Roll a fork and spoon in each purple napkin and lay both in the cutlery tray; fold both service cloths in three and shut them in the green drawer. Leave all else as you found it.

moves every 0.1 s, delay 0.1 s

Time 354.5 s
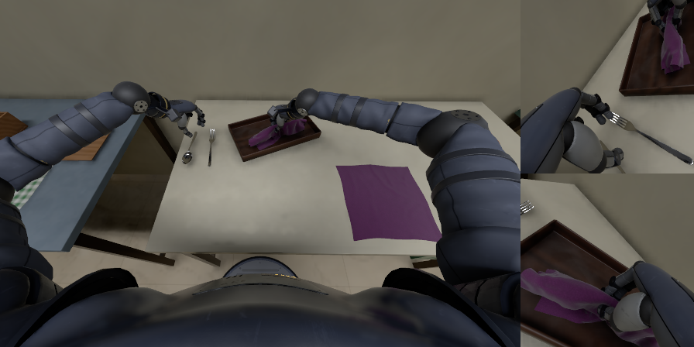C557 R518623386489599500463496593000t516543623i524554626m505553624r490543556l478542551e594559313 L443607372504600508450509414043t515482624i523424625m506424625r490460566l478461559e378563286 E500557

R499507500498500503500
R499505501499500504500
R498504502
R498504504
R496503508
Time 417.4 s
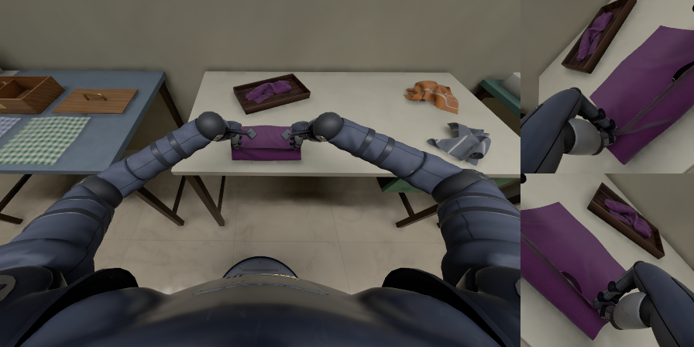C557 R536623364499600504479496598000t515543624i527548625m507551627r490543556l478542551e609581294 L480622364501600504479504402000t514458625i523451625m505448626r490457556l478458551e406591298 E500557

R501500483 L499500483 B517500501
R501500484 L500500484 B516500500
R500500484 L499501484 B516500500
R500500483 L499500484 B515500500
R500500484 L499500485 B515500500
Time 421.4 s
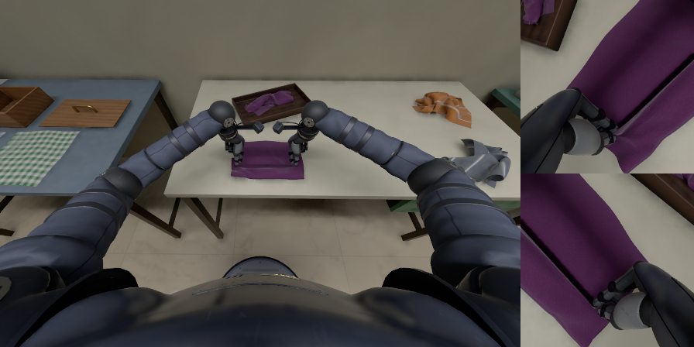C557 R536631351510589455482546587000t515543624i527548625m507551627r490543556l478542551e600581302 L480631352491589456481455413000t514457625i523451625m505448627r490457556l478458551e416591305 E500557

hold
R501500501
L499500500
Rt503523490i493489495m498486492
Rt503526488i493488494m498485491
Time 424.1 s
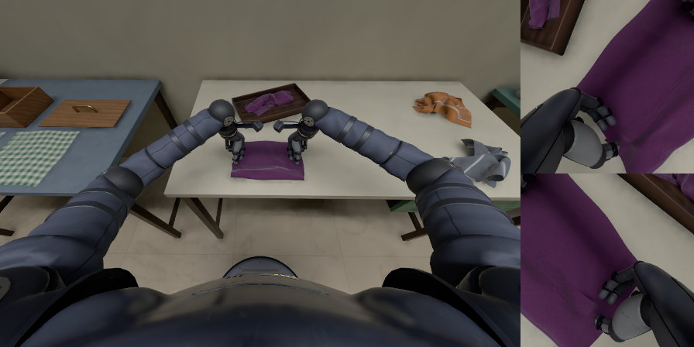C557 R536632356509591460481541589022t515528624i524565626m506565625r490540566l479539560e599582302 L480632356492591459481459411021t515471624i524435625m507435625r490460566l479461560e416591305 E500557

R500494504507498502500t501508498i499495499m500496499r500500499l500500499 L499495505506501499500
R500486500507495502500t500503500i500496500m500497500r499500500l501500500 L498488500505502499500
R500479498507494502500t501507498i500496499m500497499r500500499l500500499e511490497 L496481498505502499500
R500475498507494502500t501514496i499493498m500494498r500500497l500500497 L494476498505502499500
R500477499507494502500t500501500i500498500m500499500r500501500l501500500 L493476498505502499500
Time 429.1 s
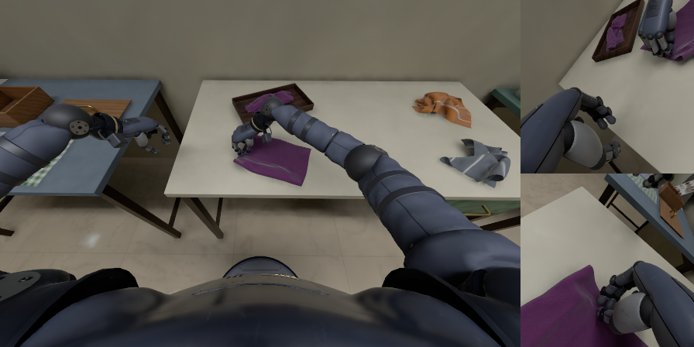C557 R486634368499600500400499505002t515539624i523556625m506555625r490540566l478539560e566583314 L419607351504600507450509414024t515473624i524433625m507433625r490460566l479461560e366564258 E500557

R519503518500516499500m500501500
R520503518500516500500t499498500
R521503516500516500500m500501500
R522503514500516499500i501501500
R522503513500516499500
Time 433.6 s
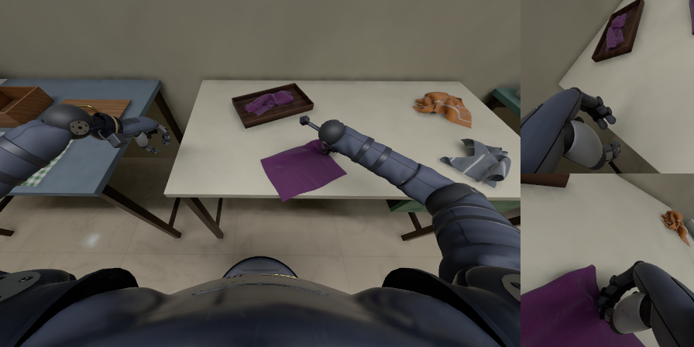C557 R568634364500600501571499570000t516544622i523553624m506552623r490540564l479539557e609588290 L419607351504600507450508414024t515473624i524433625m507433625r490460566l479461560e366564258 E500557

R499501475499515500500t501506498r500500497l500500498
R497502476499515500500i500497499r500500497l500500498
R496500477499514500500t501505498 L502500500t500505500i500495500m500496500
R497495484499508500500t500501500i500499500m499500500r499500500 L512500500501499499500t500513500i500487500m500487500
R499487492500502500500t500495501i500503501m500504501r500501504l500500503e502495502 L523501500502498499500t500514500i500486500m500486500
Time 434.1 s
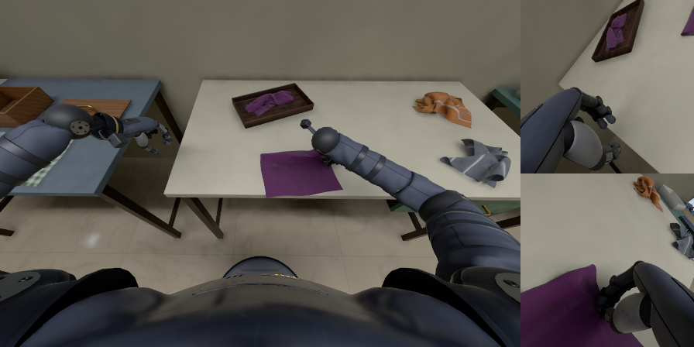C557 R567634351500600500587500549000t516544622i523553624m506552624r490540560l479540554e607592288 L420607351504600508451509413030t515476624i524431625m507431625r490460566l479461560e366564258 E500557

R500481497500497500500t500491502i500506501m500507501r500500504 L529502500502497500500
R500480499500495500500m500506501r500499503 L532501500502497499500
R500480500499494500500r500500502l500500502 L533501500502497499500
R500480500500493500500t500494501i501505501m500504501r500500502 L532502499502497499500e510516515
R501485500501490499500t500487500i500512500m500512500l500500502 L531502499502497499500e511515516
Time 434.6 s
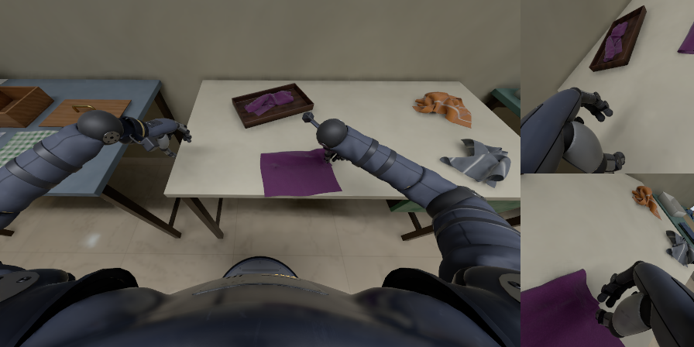C557 R567624350500600500583500555009t515535624i523559625m506559625r490540564l479539558e609589289 L436608351505599512456513411054t515488624i524419625m507418625r490460566l479461560e369572264 E500557

R503490500502487499500t500480500i500518500m500520500r500501501 L529501500502497500500
R505494499503484499500t500481500i500518500m500518500 L528501500502497500500
R506496499504483499500 L527501500502497499500
R505496500504482499500 L527501499502497499500
R504496500504482499500 L527501499502498499500
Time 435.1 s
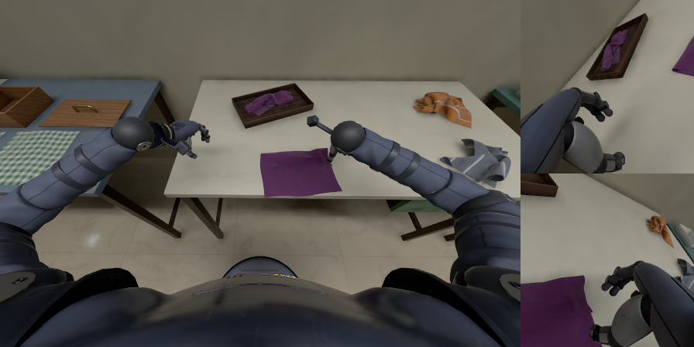C557 R569619350501600506565495576053t515513624i524581626m506581625r490541566l478540559e617584284 L452609351506599516461517409054t515488624i524419625m507418625r490460566l479461560e376581272 E500557

R505497499504482499500 L527501500502498499500
R505497499504482499500e519483481 L527502500501497500500
R505496500504483499500 L527502500501497500500
R505496500504483499500 L527501500502498499500
R505496500504482499500 L526501499502498499500
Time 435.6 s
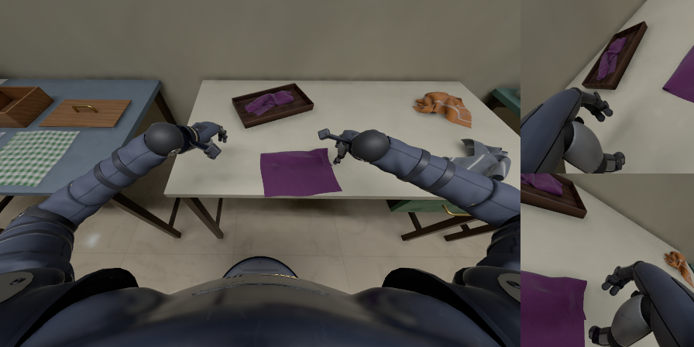C557 R571617350501599513535487593055t515511624i524582626m506581625r490541566l478540559e627576274 L467609351506598519466520408054t515488624i524419625m507418625r490460566l479461560e387591281 E500557

R506496500504482499500 L526501499502497499500
R506496499504482499500 L527501500502497499500
R505496500504482499500 L527502500501497500500
R505496500504482499500 L527502500501497500500
R505496500504483499500 L526502500502498499500
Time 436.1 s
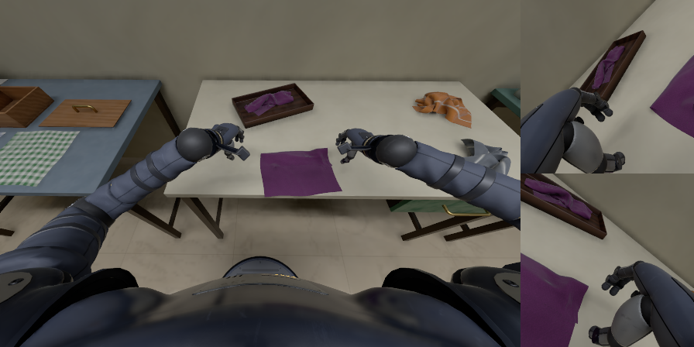C557 R574615351498598521500479598055t515511624i524582626m506581625r490541566l478540559e634567263 L482610351506597522471523407054t515488624i524419625m507418625r490460566l479461560e401598288 E500557

R505496500504483499500 L526501499502498499500
R505497500504483499500 L525501499502497499500e523505510
R504498500502490500500 L515501500e514502507
L505500500
hold
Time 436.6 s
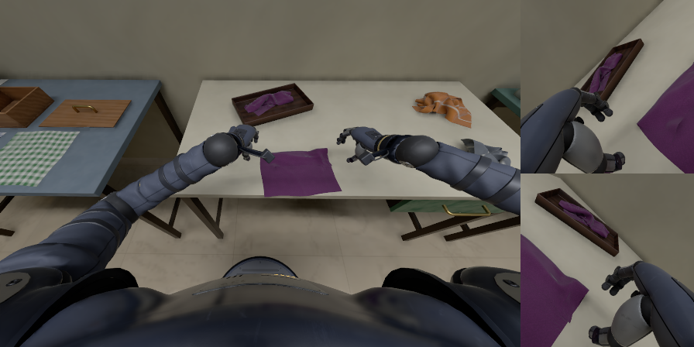C557 R576613351493597525475474593055t515511624i524582626m506581625r490541566l478540559e637560256 L494611351507597525475526407054t515488624i524419625m507418625r490460566l479461560e412602293 E500557

R498499500501500500500
R499499500
hold
B499500500
B492500500
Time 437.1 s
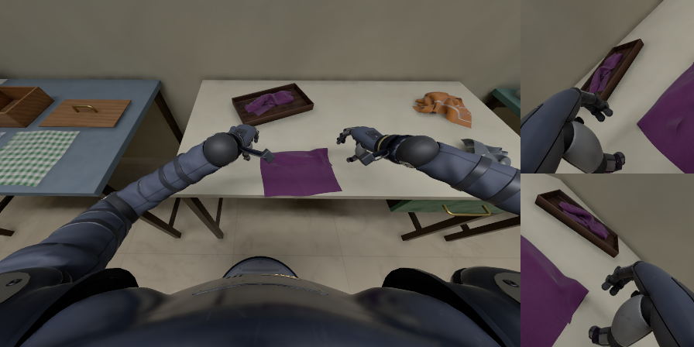C557 R576613351493596526475473593055t515511624i524582626m506581625r490541566l478540559e637560255 L494611351507597525475526407054t515488624i524419625m507418625r490460566l479461560e413602293 E500557

B479500500
B465500501
B453500501
B446500501
B443500501
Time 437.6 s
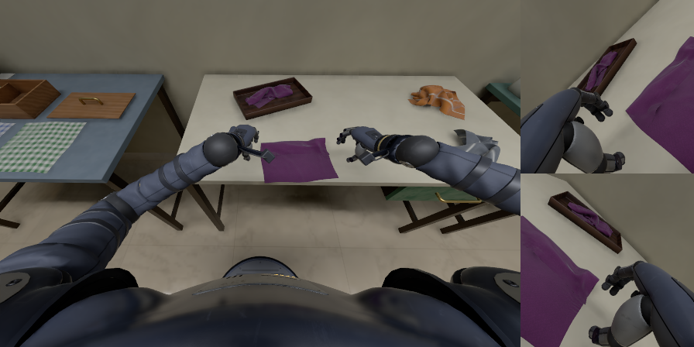C557 R576613351493596525475474593055t515511624i524582626m506581625r490541566l478540559e637560258 L494611351507597525475526407054t515488624i524419625m507418625r490460566l479461560e413602296 E500557

B445500501
B451500501
B461500501
B474500501
B489500500
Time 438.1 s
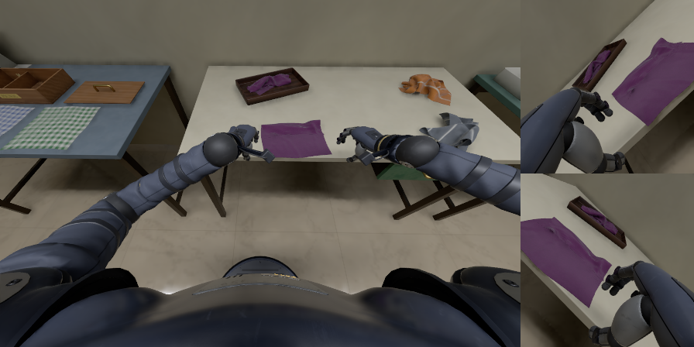C557 R576613351493596526475473593055t515511624i524582626m506581625r490541566l478540559e637560258 L494610351507596526475527407054t515488624i524419625m507418625r490460566l479461560e413602296 E500557

hold
hold
hold
hold
hold
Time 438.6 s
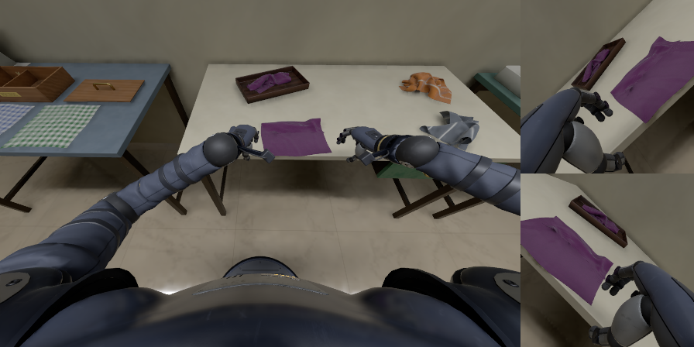C557 R576613351493596525475474593055t515511624i524582626m506581625r490541566l478540559e637560255 L494611351507597525475526407054t515488624i524419625m507418625r490460566l479461560e413602293 E500557

hold
hold
hold
hold
R498506501505501501500t500498500i500503500m500503500 L505507500505499499500t500503500i500497500m500498500
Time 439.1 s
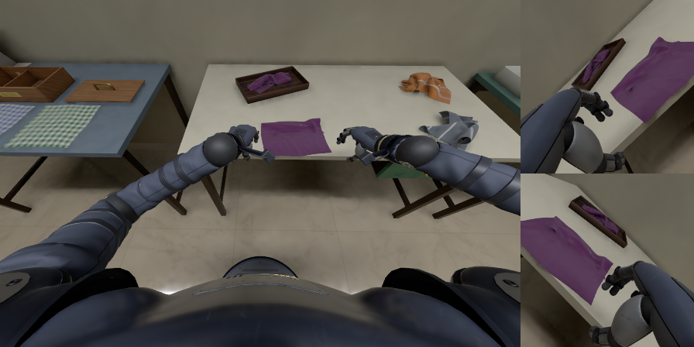C557 R576613351493596526475474593055t515511624i524582626m506581625r490541566l478540559e637560255 L494611351507597525475526407054t515488624i524419625m507418625r490460566l479461560e413602293 E500557

R497514503509502502500 L511516502509498498500
R496517503511502502500 L513519503511498498500m500498500
R496517503511502502500 L513518503512498498500
R495516503511502503500 L513518502511499497500
R495516503511502503500 L513518502511499497500
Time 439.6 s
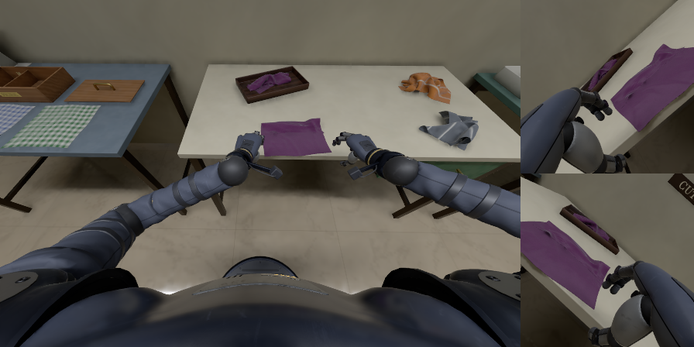C557 R574621353491590542480457588059t515510624i524584626m506584625r490541566l478540559e637565254 L500619353509590542479543412060t515491624i524416625m507416625r490460566l479461560e415608288 E500557

R496516503511502502500 L513518503511498498500
R496516503511502502500 L513519503511498498500
R496516504512502502500 L512519503511498497500e510511488
R495516504512501502500 L512518502511498497500e511510490
R495516503511501502500 L512518502512498498500e513510490
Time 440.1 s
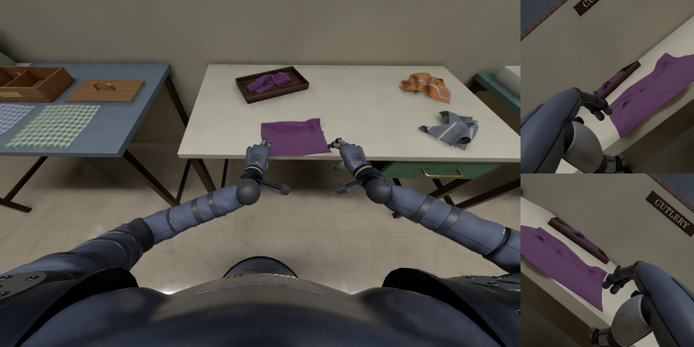C557 R572629356489579561485438577060t515510624i524584626m506584625r490541566l478540559e632580251 L507629355512579560485561423060t515491624i524416625m507416625r490460566l479461560e421615280 E500557

R496515503510502502500 L512517503511499498500
R498510502507502501500 L508510502506499499500
L502503500
hold
hold
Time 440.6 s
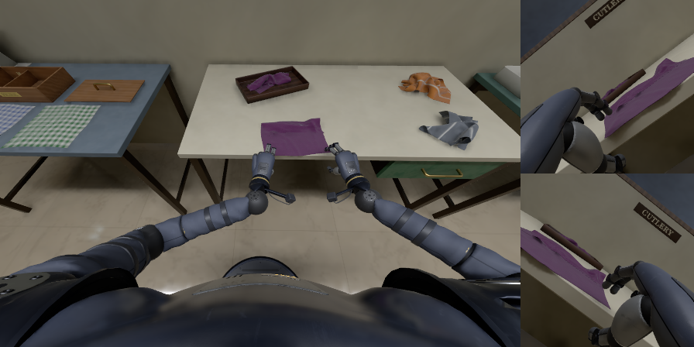C557 R570634357489570570488429569060t515510624i524584626m506584625r490541566l478540559e625593246 L511634356512571570487571430060t515491624i524416625m507416625r490460566l479461560e426619277 E500557

hold
hold
R500505509e496504507 L500505507
R499510518 L500511513
R499512518 L500512512
R500511512 L500510508
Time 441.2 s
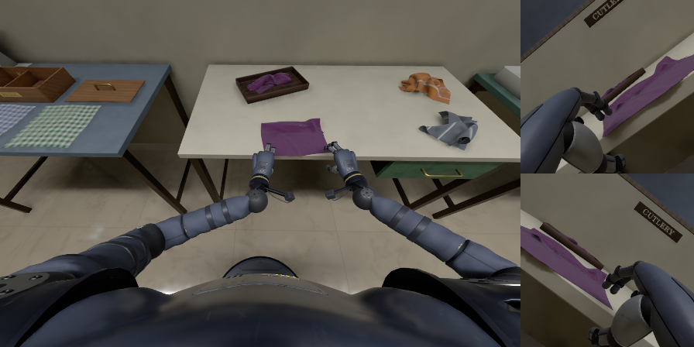C557 R570636361489570570488429569060t515510624i524584626m506584625r490541566l478540559e623596249 L511637359512571570487571430060t515491624i524416625m507416625r490460566l479461560e427619278 E500557

R500508505 L500508504
R500506501 L500506501
R500505500 L499505500
R500504500 L500504500
R500503500502500501500 L500504500502500499500
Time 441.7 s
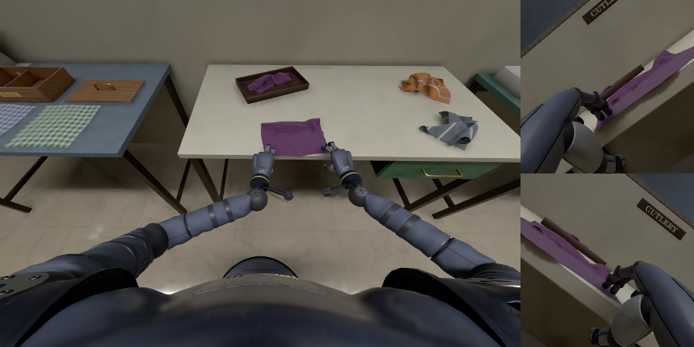C557 R570641364489571570488429569060t515510624i524584626m506584625r490541566l478540559e620600250 L511641361512571570487571430060t515491624i524416625m507416625r490460566l479461560e428619278 E500557

R500502498503500501500 L500503499504501499500
R500503496504500501500 L500502498505500499500
R500503495505500501500i500499500 L500502498505500499500
R500503494504500501500 L500502497504500500500
R500502492504500501500i500498499 L500502496504500500500
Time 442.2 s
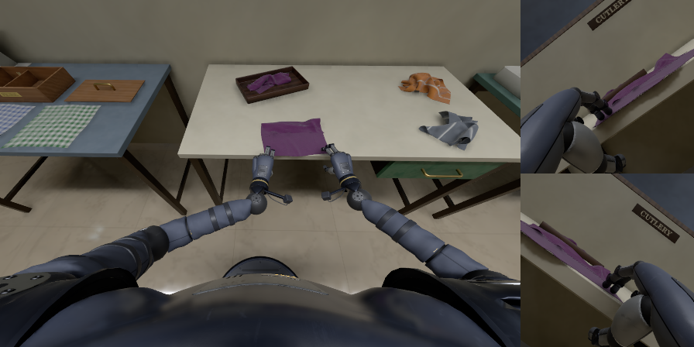C557 R570642363487566574489425565061t515510624i524586626m506585625r490541566l478540559e617603246 L511642361514566574489576435060t515491624i524415625m507415625r490460566l479461560e428620276 E500557

R500502491504500500500m500498500 L500502496504500499500
R500502490504500500500i500497500 L500501496504500499500m499501500
R500502489504500501500 L500501495504500499500
R500502489504500501500m500498500 L500501495504500499500
R500501493 L500501497503500500500m500501500
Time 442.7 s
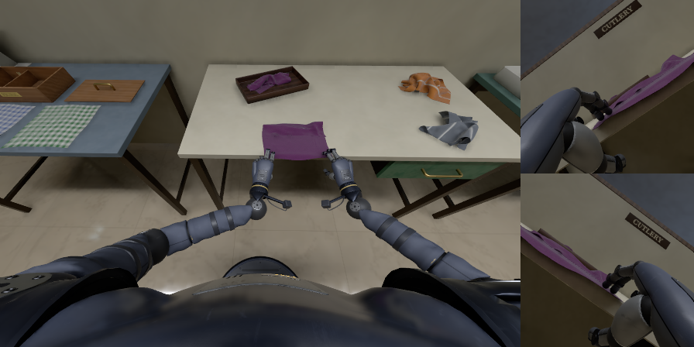C557 R570642358487559579490420558060t515509624i524585625m506585625r490541566l478540559e618603243 L511643359514559579489580442060t515491624i524415625m506415625r490460566l479461560e428621274 E500557

R500500498501500500500 L500500499501500500500
R500500500i499500500m500498500
Ri500501500
hold
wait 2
R500499501504500501500 L500499501504500499500t500499500i499501500
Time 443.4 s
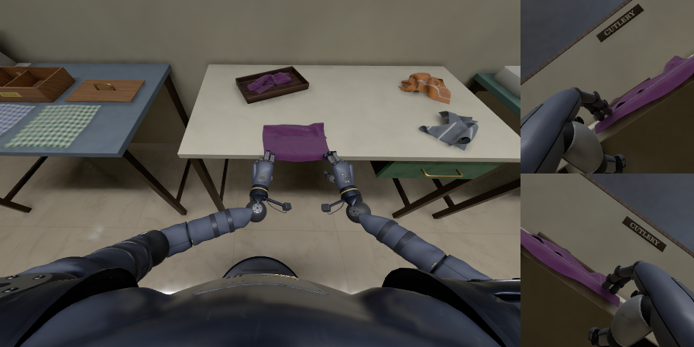C557 R570643357486557581490418556059t515509624i524584625m506584625r490541566l478540559e618603242 L511643358515557581490582444060t515491624i524415625m506416625r490460566l479461560e428621274 E500557

R500499501508500502500t500506500i500497500m500497500 L501499501509500499500t501493500i499504500m500503500r500500499l500500499
R499499502510500502500t500503500m500497500 L501500502510500498500t500496500r500501500l500499500
R499500503511500502500t500505500 L501500503510500498500t500494500i500503500m500503500r500500499
R499501503510500502500t500512499i499493500m500493499r500500498l501500498 L500500503510500498500t501486499i500507500m500507499r500500498l500500498
R499500503510500501500t500504500i500495500m500495500r500500501l500499500 L500500503510500498500t500496500i500505500m500505500r500500501l500501500
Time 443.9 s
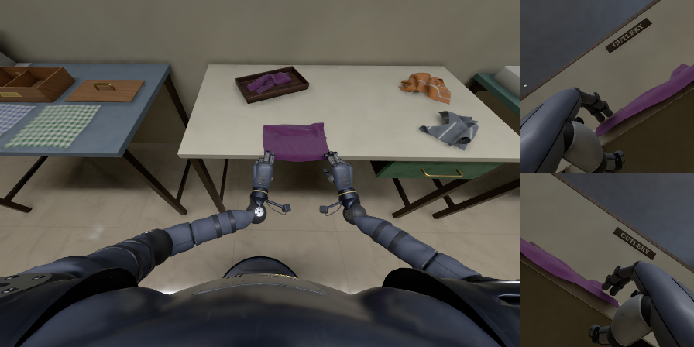C557 R570642358485545588493411544053t515513624i524581625m506581625r490541566l478540559e616605245 L512642359516545588492589456052t515486624i523419625m506419625r490460566l479461559e431621275 E500557

R499499503509500501500t500503500i500495500m500495500r500500501 L500500503509500499500t500499500i500504500m501505500r500500501l500500501
R499499502507500502500t500503500m500498500r500500501l500500501 L501500502507500499500t500497500i500502500m500502500r500500501l501500501
R499499501504500501500t500501500i500497500m500497500 L500499501504500499500t501486497i500506499m500506498r500500498l501499498
R500498501t500503500i500497500 L500497501t500497500i500504500m500504500r500499500l501500500
R500497501t500511498i500493499m500493499r500500498l500500498 L500497501t499501501i500503501m500503501r500500501l500500501
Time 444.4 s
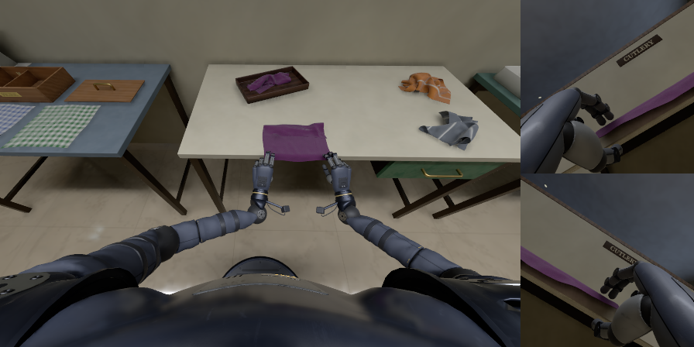C557 R569641359484531594495405531038t515521624i524574625m506574625r490540566l479539559e612608248 L512641360517531593495595469033t516474623i523426625m506427624r490460565l479461559e434621276 E500557

R500496501t500504500i500495500m500495500r499500500l500500501 L500497501t499502502i500502501m500503502
R500497501t500502500i500496500m500496500l500500501 L500497501i500504500m500504500
R500497501t500502500m500499500l500500501 L500497501t500495499m500503499r500500499l500500499
R500497501t501512497i499494498m500495498r500500497l501500498 L500497501t501486496i500508498m500507497r500500497l500500497
R500497500t500502500i500496500m500496500r501500500l501500500 Lt500496500i500504500m500504500r500499500l501500500
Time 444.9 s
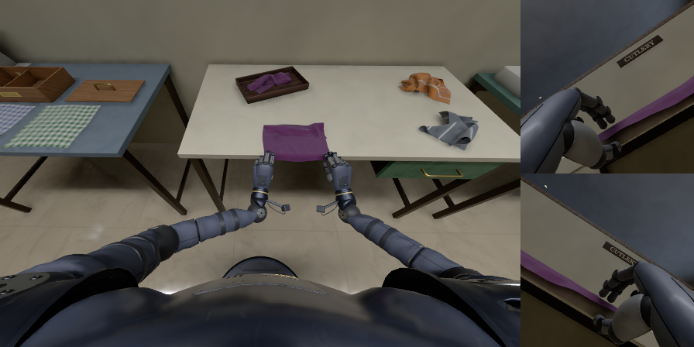C557 R570640360484531594495405531025t515527624i524567625m506568625r490540566l478539560e612608248 L512640361517531593495595469025t515473624i523432625m506432625r490460566l479461560e434620277 E500557

R500497500t499500502 L500498500i500503501r500500501l500500501
R500497501t499498502i501499501m500498501r500500502 L500497501t499502502i500502501m500502502
R500497501t500502501i500496501m500496501 L500497501t500498500i500504500m500504500
R500497501t500505500i500496500m500496500 L500497501i500502499m500501499
R499498501t500505500i500494500m500495500 L500497501t501488496i499506498m500505497r500500498l501500498
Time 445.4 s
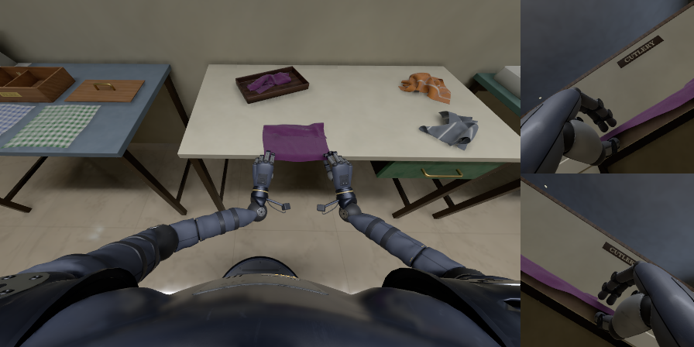C557 R570638360484531594494405531016t515532625i524562626m506563625r490540566l479539559e613607248 L512638362517531593494595469014t515467624i523438625m506438625r490460566l478461559e433620277 E500557

R499498501t500505499i500496499m500497499r500500499 L499497501t500497500i500504500m500504500r500499500l501500500
R499497501t501513496i499493498m500494498r500500497l500500498 L499498500i501502501m500502501r500500501
R500497500t500504500i500495500m500496500r500499500l500500501 L500498500t499502502i501502501m500502502r500500501l500500501
R500498500m500497501r500500501l500500501 Lt500498501i500504500m500503501
Rt500500501i500496500m500497501 Lt500497500i500505500m500504500
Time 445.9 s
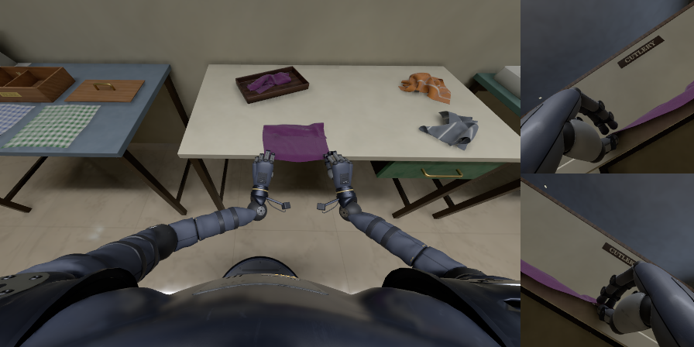C557 R569637360484531594495405531000t515542623i523554625m506555624r490540565l479539559e613607248 L512637362517531593495595469005t515463624i524443625m506442625r490460566l479461559e433620277 E500557

Rt500503500i500495499m500496500 Lt500495500i500505500m500505500
Rt500504500i500495499m500495500 Lt500495500i500505500m500505500
Rt500505500i500495499m500495500 Lt500495500i500506499m500505500
Rt500506499m500494499 Lt500494499m500506499
Rt501509497i498497499m500495497l500500499 Lt500493498m500503498
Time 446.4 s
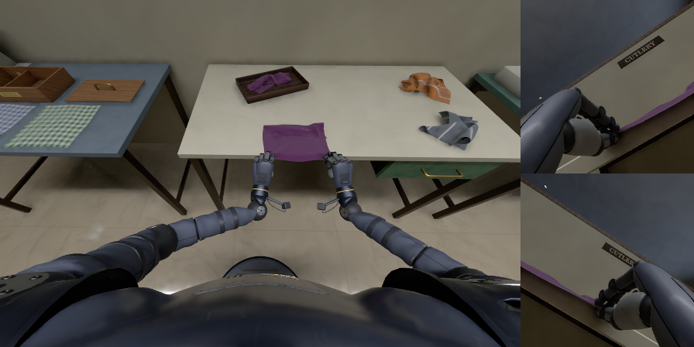C557 R569636361484531594495405531000t515540625i525550626m506552626r490540566l479539560e613607248 L512637362517531593495595469000t515460625i525449626m506448626r490460566l479461559e433620277 E500557

Rt502519493i496492497m499490495r500500497l500500498 Lt501483494i497509497m499509495r500500498l500500498
Rt503528488i495488495m498486492l501500497 L500500501t503472488i495513494m498514492r500500497
Rt503529487i496486494m498485492r500500497 Lt504468485i494515493m498516491r500500497l501500497
Rr500500497l501501497 Lr500500497
Rr500500497 Lr500500497l501499498
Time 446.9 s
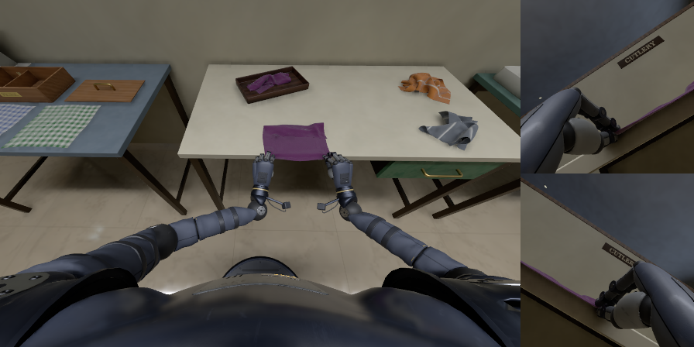C557 R569636361484531594494405531000t514541625i525549625m505551626r490540563l479539557e613607248 L512637362517531593495595469000t515457625i524451625m507449626r490460563l479461557e433620278 E500557

Rt504529487i494489495r500500497l500500498 Lt504470486i495516493r500500497l501499498
Rr500500497l500500498 Lr500500497l500500498
Rl500500498 Ll500500498
Rr500501497l500501498 Li493515493r500499497l500500498
R501497502496500500500i497488494l500501498 L499497501496499501500l500499498
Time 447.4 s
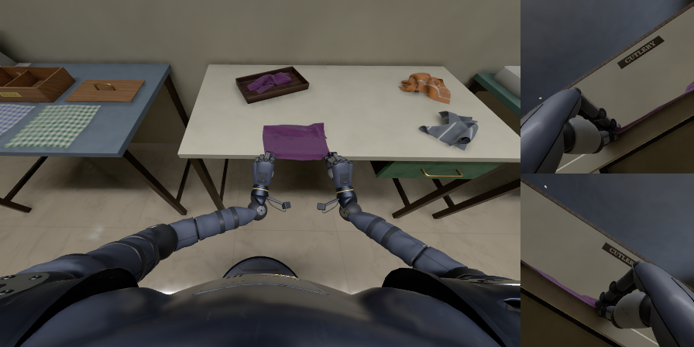C557 R569636361484531594494405531000t513542625i523549625m505551626r490540559l479540553e613607248 L512636362517531593495595469000t516457625i527451625m506450626r490460559l479460553e433620278 E500557

R501492503491500499500 L500492502491499502500e491499500
R501488504487500497500r499501499l500501499 L500488504488500502500r499499499l500499499
R500486504486500497500 L500486505487500502500l500499499
R500485506487500498500r500502499 L500486505486500502500r500499499
R500487507487500498500 L500487506486500502500r500499499
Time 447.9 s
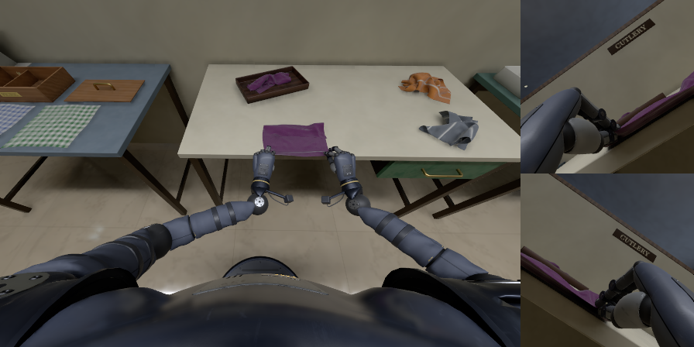C557 R569632362486550586492413549000t513542625i524549625m504552626r490542556l478542551e617603245 L512632364515549586492587452000t516457625i526451625m506450626r490458557l478458551e430619278 E500557

R500485507487500497500 L500486507487501503500r500498499
R499485507487500497500 L500486508487501503500
R499485509487499497500 L500486508486500502500
R500487510486499497500 L500486509486500502500
R501488511485499497500 L500487511486501503500e501486522
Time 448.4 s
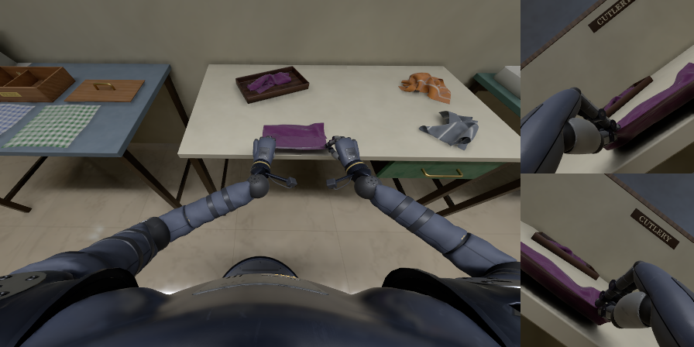C557 R569625366488570570487428569000t513542625i524549625m504552627r490543556l478542551e624595250 L512625367513570570488571431000t515457625i526451625m506450626r490457556l478458551e430617282 E500557

R500488511485499497500m500485491 L500487512485502503500
R500487513485499497500 L500486513485502503500
R501487514485499497500 L500487514485501503500
R501486515485499498500 L500487516486501503500
R500486516485499498500 L500487516486501502500
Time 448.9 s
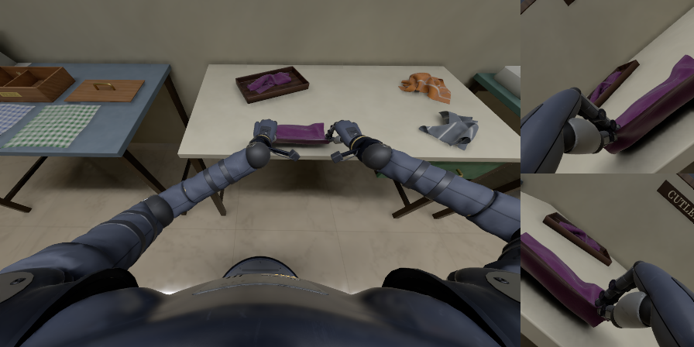C557 R569619372491587548483451586000t514543625i524550625m508552627r490543556l478542551e630577266 L513619374509588547482548414000t516457625i526452625m506450626r490457556l478458551e432609294 E500557

R499490512489499498500 L499490511490501501500
L499496505496500501500
hold
L500499499500500500500
hold
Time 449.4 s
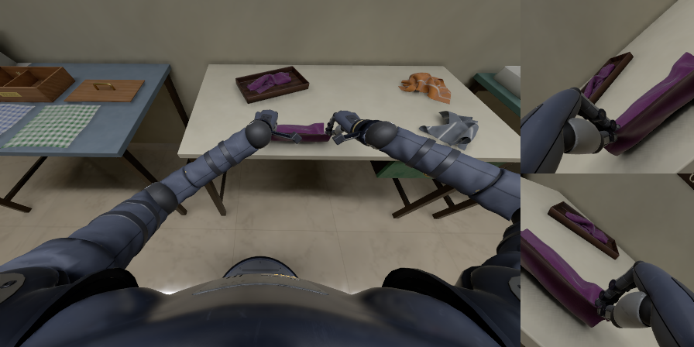C557 R569616376493593537481463591000t515543625i524550625m508552627r490543556l478542551e629571274 L513616377508593537480538410000t515457625i526452625m506450626r490457556l478458551e435603301 E500557

Rt503522491i497489496m497487493
Rt502514495i498493497m498490495l500500499
Rt502513495m500491495 L499500500
hold
hold
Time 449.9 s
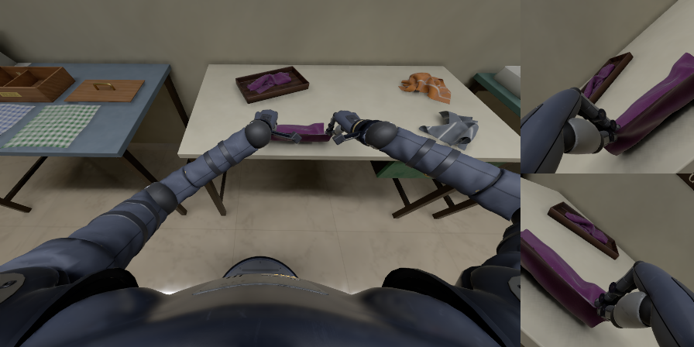C557 R569616376492593537481463591000t515542625i524549625m506551626r490543556l478542550e629571274 L513615377508593537480538409000t515457625i526452625m506450626r490457556l478458551e435603301 E500557

hold
R500495509496500499500 L499496509496500501500
R500490517492500498500 L500491517492501502500
R500489521491500498500t502517494i497493497m499491495l500500501 L500489520490501502500
R500490521491500498500t502520493i497492497m499489495 L500489520490501502500
R500488520490500498500t503522491i497491496m499488493 L500488519491501502500e511476518
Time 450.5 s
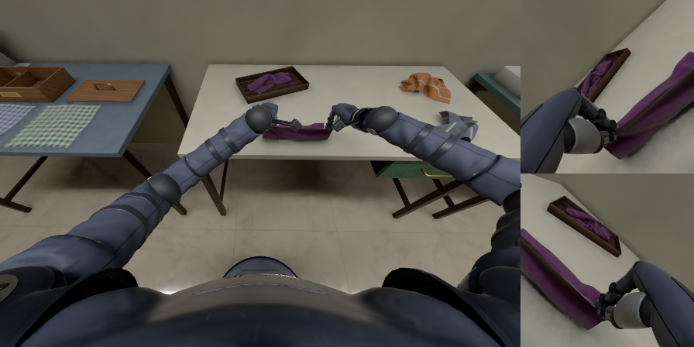C557 R569613382494596528481472594000t515542625i524549625m506551626r490543556l478542550e626568281 L513613383506596527479528406000t515457625i526452625m506450626r490457556l478458551e439598306 E500557

R500488520490500498500t503524490i496489496m499487493 L500488519491501502500
R500489520491500497500t503526489i495487495m500485492 L500488520491501502500
R500490518492500497500t503523490i495488495m502488493l501500500 L500490518491502502500
R500493511495500499500t502521491i496489495 L500494511
Rt501518493i497490496m498489494 L499497503498500500500
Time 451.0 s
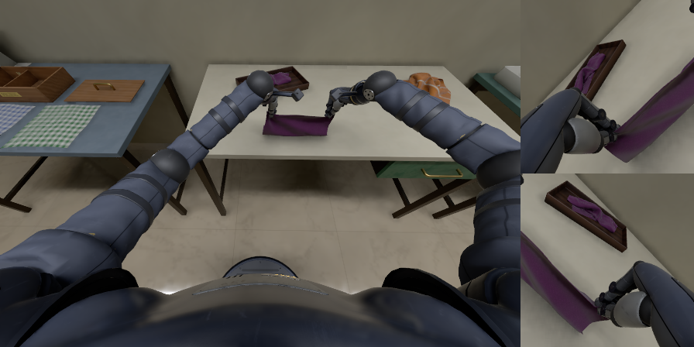C557 R569607392498599510480490597000t515544625i524550626m507551627r490543556l478542551e617563294 L513607393502599510476510404000t515456625i526452625m506450626r490457556l478458551e446585314 E500557

Rt501521492i497489496m497489494
Rt501519492i497490496m498490494
Rt502522491i497489496m500489494
Rt502524490i496487495m500488493
Rt501521491i496489495m500489493
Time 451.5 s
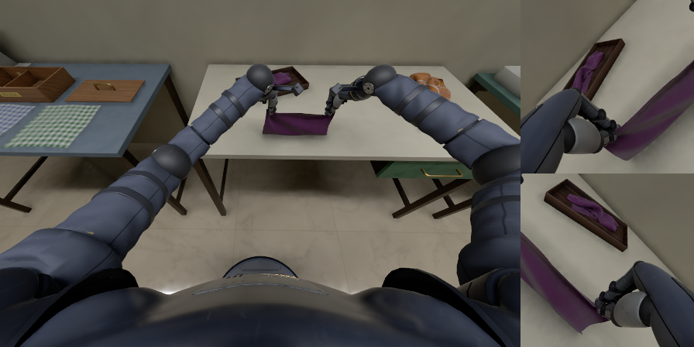C557 R569606393498600509480491598000t516543625i524550626m506550626r490543556l478542551e616563296 L513606394502600508476509403000t515456625i526452625m506450626r490457556l478458551e447583315 E500557

Rt500514495i497493497m498492496
hold
R500500499 L500500499 B501500500
R500500497 L500500497 B503500500
R500500496 L500500496 B504500500
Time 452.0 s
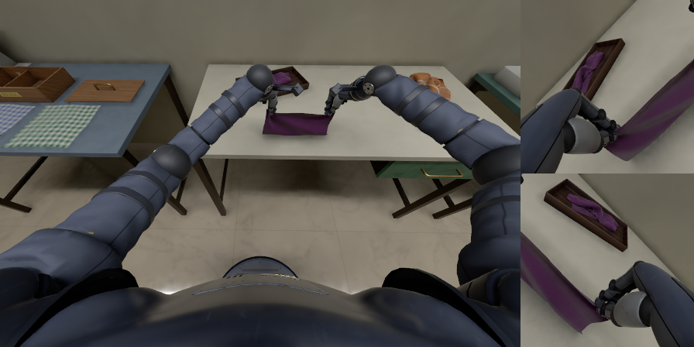C557 R569606393498600509480491598000t516543625i524552626m506551627r490543556l478542551e616563296 L513606393502600508476509403000t515456625i526452625m506450626r490457556l478458551e447583315 E500557

R500500496 L500500495 B505500500
R500500494 L500500494 B506500500
R500500492 L499500493 B507500500
R500500491e506497494 L499500491 B508500500
R500499491e507495493 L500500490 B509500500
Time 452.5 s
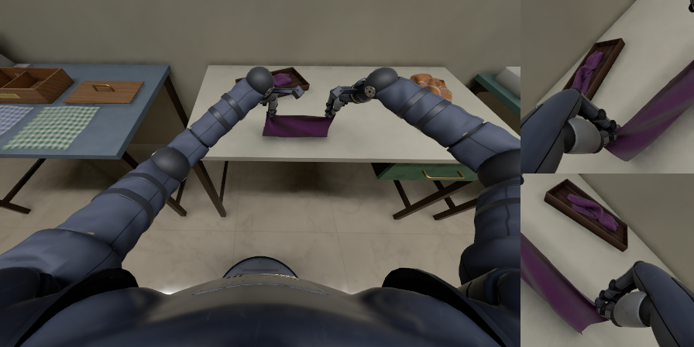C557 R569606389498600509480491598000t516543625i524552626m506551627r490543556l478542551e618563293 L513606390502600508476509403000t515456625i526452625m506450626r490457556l478458551e446585314 E500557

R500499490 L500500490 B510500500
R500500488 L499500489 B511500500
R500501487 L499500488 B513500500
R501500487 L500500486 B513500500
R500500487 L500500486 B514500500
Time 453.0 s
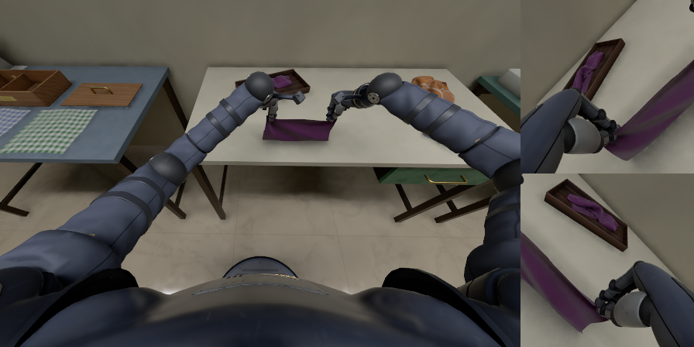C557 R569606383498600509480491598000t516543625i524552626m506551627r490543556l478542551e622562290 L513606384502600509476509403000t515456625i526452625m506450626r490457556l478458551e443588313 E500557

R500500485 L499499485 B514500500
R500499484 L499499485 B515500500
R500500484 L500501484 B515500500
R500500484t501516494i497490496m499490495 L500500484 B516500500
R501500484t500514495i497491497m500491496 L500500484 B516500500
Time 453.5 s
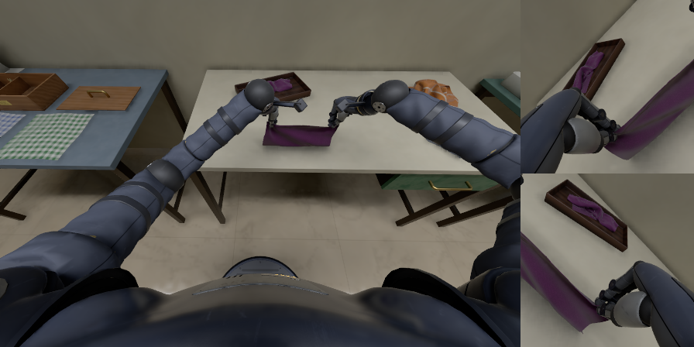C557 R569606375498600509480491598000t516543625i524552626m506551627r490543556l478542551e626562284 L513606376503600509476509403000t515456625i526452625m506450626r490457556l478458551e441592310 E500557

R500500484 L500500483 B517500500
R500500483t501516494i497490496m500491495 L499500483e494503497 B517500500
R500500483t500515495 L499500484 B516500500
R500500483 L500500483 B516500500
R500500483t500517493i497489496m498490494 L500500482 B516500500
